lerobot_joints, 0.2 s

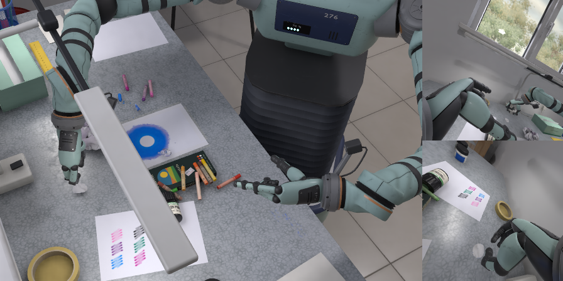R joints 73 77 -42 81 103 -80 33, 657 -394 59, -14 -3 -99, 98 17 -14, 6, tips 15 26 91, 15 53 92, 5 36 63. L joints 84 36 -34 68 140 -58 30, 660 -28 217, -44 -87 -24, -86 48 -16, 61, tips 13 11 103, 13 -89 104, 5 -37 62. Torso joints 92. Camera 1223 18 963, -62 -15 -77, -28 96 4
{"right_j1.pos": 72.6, "right_j2.pos": 77.4, "right_j3.pos": -42.2, "right_j4.pos": 81.1, "right_j5.pos": 102.6, "right_j6.pos": -79.6, "right_j7.pos": 33.2, "right_grip.pos": 7, "right_thumb_x.pos": 14.7, "right_thumb_y.pos": 26.2, "right_thumb_z.pos": 90.9, "right_index_x.pos": 15.1, "right_index_y.pos": 52.7, "right_index_z.pos": 91.8, "right_middle_x.pos": 5.2, "right_middle_y.pos": 36.4, "right_middle_z.pos": 62.7, "left_j1.pos": 83.9, "left_j2.pos": 36.2, "left_j3.pos": -33.9, "left_j4.pos": 68.1, "left_j5.pos": 139.8, "left_j6.pos": -57.9, "left_j7.pos": 30.2, "left_grip.pos": 75, "left_thumb_x.pos": 12.8, "left_thumb_y.pos": 10.6, "left_thumb_z.pos": 103.0, "left_index_x.pos": 12.5, "left_index_y.pos": -88.9, "left_index_z.pos": 103.8, "left_middle_x.pos": 5.2, "left_middle_y.pos": -36.7, "left_middle_z.pos": 62.3, "t1.pos": 91.9}

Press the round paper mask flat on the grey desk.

{"right_j1.pos": 72.6, "right_j2.pos": 77.4, "right_j3.pos": -42.1, "right_j4.pos": 81.1, "right_j5.pos": 102.7, "right_j6.pos": -79.6, "right_j7.pos": 33.1, "right_grip.pos": 7, "right_thumb_x.pos": 14.8, "right_thumb_y.pos": 25.9, "right_thumb_z.pos": 90.9, "right_index_x.pos": 15.1, "right_index_y.pos": 52.8, "right_index_z.pos": 91.8, "right_middle_x.pos": 5.1, "right_middle_y.pos": 36.9, "right_middle_z.pos": 62.5, "left_j1.pos": 84.0, "left_j2.pos": 36.3, "left_j3.pos": -33.9, "left_j4.pos": 68.2, "left_j5.pos": 139.8, "left_j6.pos": -57.9, "left_j7.pos": 30.2, "left_grip.pos": 76, "left_thumb_x.pos": 12.8, "left_thumb_y.pos": 10.9, "left_thumb_z.pos": 102.9, "left_index_x.pos": 12.6, "left_index_y.pos": -89.0, "left_index_z.pos": 103.9, "left_middle_x.pos": 5.1, "left_middle_y.pos": -37.0, "left_middle_z.pos": 62.2, "t1.pos": 91.8}
